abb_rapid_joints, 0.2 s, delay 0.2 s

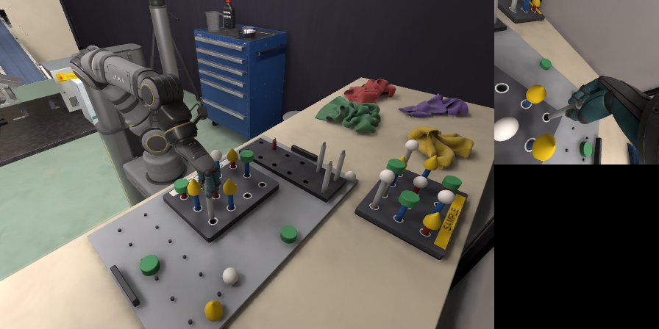R joints -60 -27 -58 109 -32 51 15, 451 -79 138, 0 0 -100, 100 -9 0, 8, tips 13 29 105, 20 49 105, 5 49 105. Torso joints 431. Base. Camera 799 -297 514, -57 55 -61, 70 71 -1
MoveAbsJ [-60.2,-27.5,-58.0,108.9,-32.4,50.8,15.3], vmax, fine, tool0;
g_MoveTo 7.8;
Set_thumb [12.6,28.9,104.6];
Set_index [19.8,49.4,105.2];
Set_middle [4.8,49.2,105.1];
Set_torso [430.6];
Set_base [0.0,0.0,0.0];

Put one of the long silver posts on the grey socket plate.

MoveAbsJ [-60.2,-27.3,-58.1,109.2,-32.3,50.4,15.5], vmax, fine, tool0;
g_MoveTo 0.0;
Set_thumb [12.9,34.3,103.2];
Set_index [19.2,46.5,104.2];
Set_middle [5.6,47.3,104.0];
